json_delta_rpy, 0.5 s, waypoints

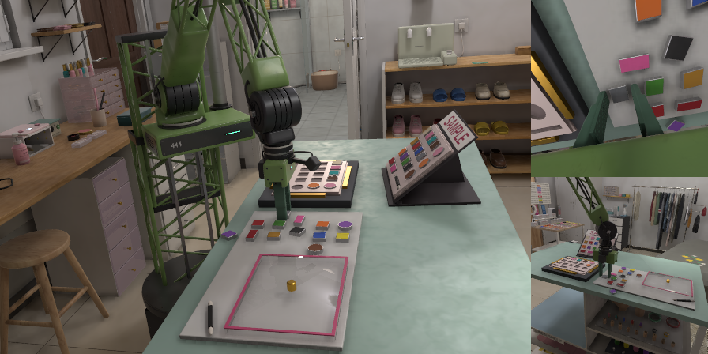R 859 -19 13, 0 0 -100, 78 -62 0, 36. Base. Camera 1817 -479 495, -86 38 -34, 43 90 -10

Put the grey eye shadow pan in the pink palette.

{"arm": {"position": {"x": -0.7, "y": -0.4, "z": -1.9}, "rotation": {"roll": -0.1, "pitch": 0.3, "yaw": -0.8}, "grip": 0.00}, "base": {"forward": 0.1, "left": 0.0, "turn_left": 0.0}}
